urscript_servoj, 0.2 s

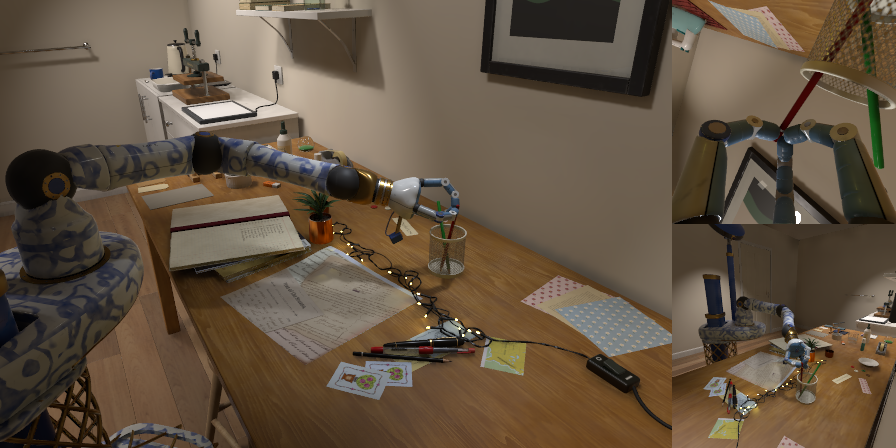R joints 20 94 -81 73 -16 -13 20, 417 -711 913, 15 -96 -23, 99 14 8, 4, tips 0 -14 132, 6 5 132, -7 5 132. Torso joints 499. Camera -615 -768 1349, 87 28 -42, 29 -96 -4
servoj([0.3533, 1.6465, -1.4140, 1.2693, -0.2848, -0.2198, 0.3469])
rq_move(247)
set_thumb([0.000, -0.014, 0.132])
set_index([0.006, 0.005, 0.132])
set_middle([-0.007, 0.005, 0.132])
set_torso([0.499])

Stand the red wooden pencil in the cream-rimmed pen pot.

servoj([0.3545, 1.6559, -1.4159, 1.2642, -0.2779, -0.2171, 0.3483])
rq_move(255)
set_thumb([0.000, -0.011, 0.130])
set_index([0.003, 0.002, 0.129])
set_middle([-0.003, 0.002, 0.129])
